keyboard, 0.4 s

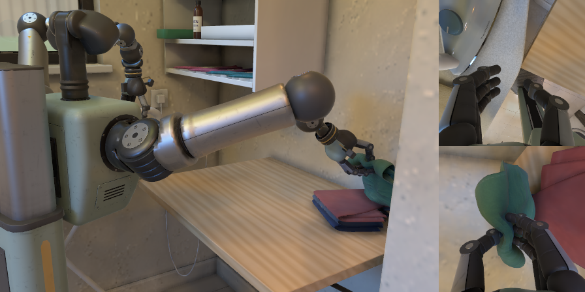R 423 355 1101, 77 63 12, -62 78 -9, 9, tips 0 -19 144, 23 -2 145, 0 7 145, -23 1 144. L -294 284 1436, 3 100 3, 79 0 -61, 40, tips 0 30 145, 23 -28 147, 0 -28 147, -23 -28 147. Camera 499, 0 26 97, 100 -1 0

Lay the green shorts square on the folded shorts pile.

R> a8 f6 s1 x9
